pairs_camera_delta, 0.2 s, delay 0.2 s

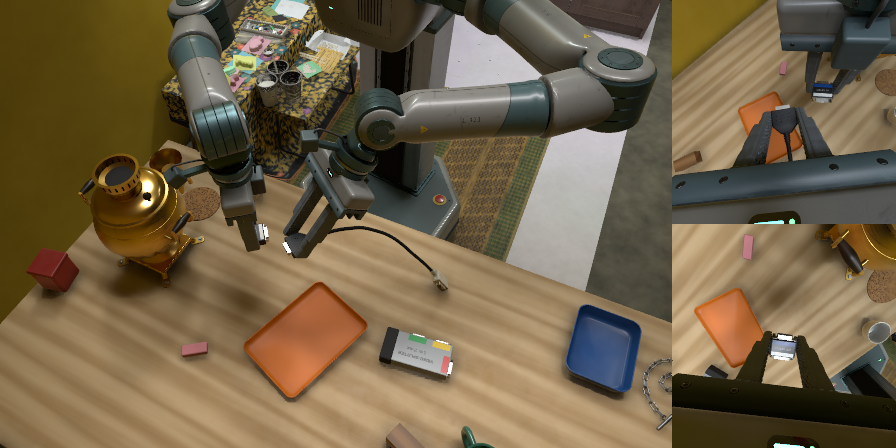R -154 18 968, 4 58 81, -20 -79 57, 39. L -65 27 905, -49 68 54, -42 -73 54, 39. Camera 988, -4 -58 -81

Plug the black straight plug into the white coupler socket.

R: position x=+0 y=+0 z=+0 grip=-10 | L: position x=-19 y=-24 z=+61 rotation rx=+1.0 ry=+7.3 rz=+10.7 grip=-38
